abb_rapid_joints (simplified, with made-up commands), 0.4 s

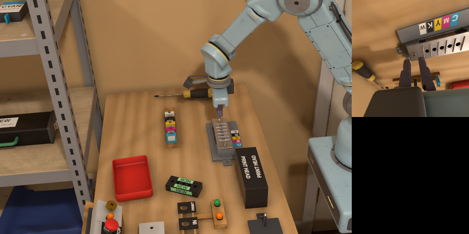R joints -7 28 -37 120 13 46 124, 449 -158 935, 0 -1 -100, 5 100 -1, 16. Torso joints 496. Base. Camera 592 1047 1755, -1 -82 -57, -100 5 -7
MoveAbsJ [-7.4,27.7,-37.2,120.1,12.9,46.3,124.4], v10, fine, tool0;
g_MoveTo 16.1;
Set_torso [496.0];
Set_base [0.0,0.0,0.0];

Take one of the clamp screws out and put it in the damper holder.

MoveAbsJ [-6.3,29.3,-35.9,121.0,15.5,43.7,123.4], v40, fine, tool0;
Set_base [0.0,0.1,0.0];
